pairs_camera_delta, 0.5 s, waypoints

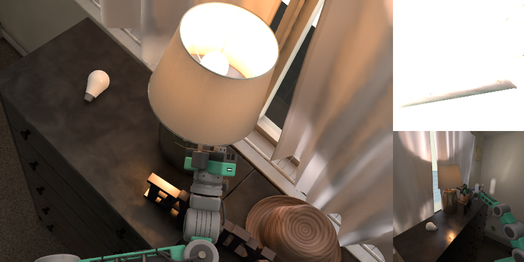R 46 -51 1152, 13 -99 3, -74 -8 67, 26. Camera 1271, 16 -48 -87

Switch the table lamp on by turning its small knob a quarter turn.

position x=-2 y=+12 z=+0 rotation rx=+0.1 ry=+0.0 rz=+0.0 grip=+1
